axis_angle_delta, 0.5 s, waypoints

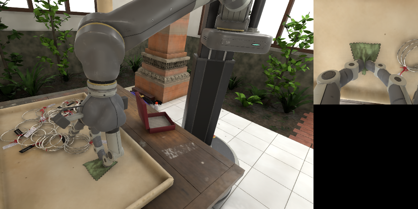R 654 -447 32, 6 -2 -100, -67 -74 -2, 0, tips 0 -15 177, 30 125 157, 0 8 179, -30 125 157. Camera 982 -324 366, -89 0 -46, -4 100 8

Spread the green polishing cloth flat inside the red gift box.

position: -0.1 0.1 0.7; rotation: 0.43 0.59 0.69 0.1; thumb: 0.0 0.6 -0.3; index: 0.0 -1.2 0.9; middle: 0.0 -0.9 -0.4; ring: 0.0 -1.2 0.9
